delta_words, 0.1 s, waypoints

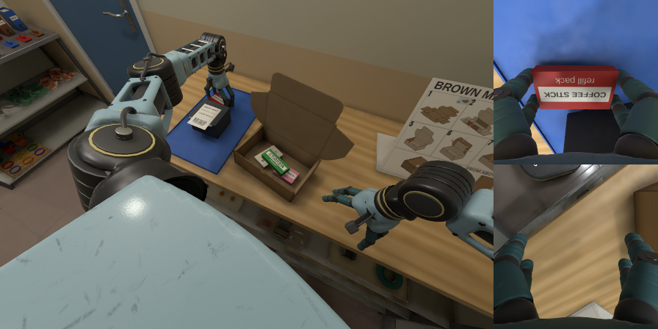R 256 467 139, -7 99 12, -49 -13 86, 112, tips 18 -66 131, 19 66 131, -19 66 131, -19 -66 131. L -113 531 664, -1 100 0, 75 0 -66, 89, tips 18 51 131, 19 -54 132, -19 -54 132, -19 52 132. Base. Head 47 57. Camera 1427, 0 84 54, 100 0 0

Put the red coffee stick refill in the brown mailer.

R right 1 near 1 tipaway 0 close 1i500500500m500500500r500500500 L right 2 up 65 near 9 tipaway 0 close 15t500491501i500512502m500514502r500487501 B500500500 E497500
